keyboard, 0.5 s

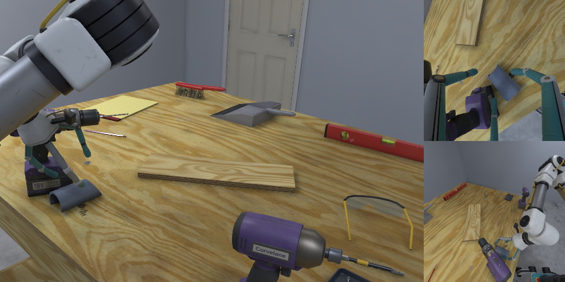R -325 443 853, 25 86 45, -41 52 -75, 91, tips 0 -52 200, 45 26 199, -45 26 199. Base. Camera 534, 1 38 92, 100 -4 0

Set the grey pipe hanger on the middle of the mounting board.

> a4 f44 w13
